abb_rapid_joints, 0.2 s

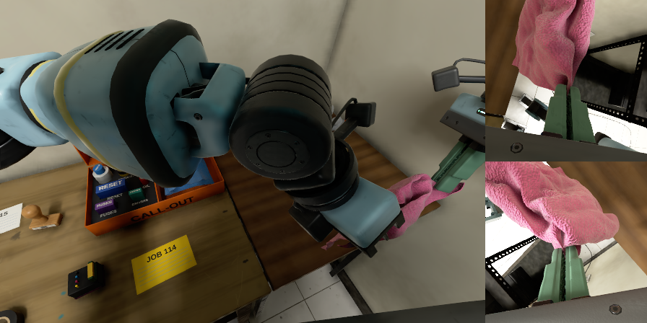R joints 111 75 -66 118 119 -107 -25, 356 -334 1040, -25 24 -94, 93 -23 -30, 3. L joints 123 4 -83 113 96 -59 47, 289 -166 1038, -15 -55 -82, -86 -34 38, 3. Torso joints 408. Base. Head -6 49. Camera 190 -8 1311, 66 -7 -75, -10 -100 0
T_ROB_R: MoveAbsJ [111.4,74.9,-66.4,118.0,118.9,-106.7,-24.5], vmax, fine, tool0;
T_ROB_R: g_MoveTo 2.5;
T_ROB_L: MoveAbsJ [123.1,4.3,-83.1,113.1,95.8,-59.5,47.4], vmax, fine, tool0;
T_ROB_L: g_MoveTo 2.5;
Set_torso [408.0];
Set_base [0.0,0.0,0.0];
Set_head [-5.7,48.7];

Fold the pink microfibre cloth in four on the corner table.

T_ROB_R: MoveAbsJ [111.6,74.8,-66.3,117.7,119.5,-107.5,-24.7], vmax, fine, tool0;
T_ROB_R: g_MoveTo 3.3;
T_ROB_L: MoveAbsJ [122.9,4.3,-82.6,113.4,96.0,-59.2,47.8], vmax, fine, tool0;
T_ROB_L: g_MoveTo 3.2;
Set_base [0.0,-0.1,0.0];
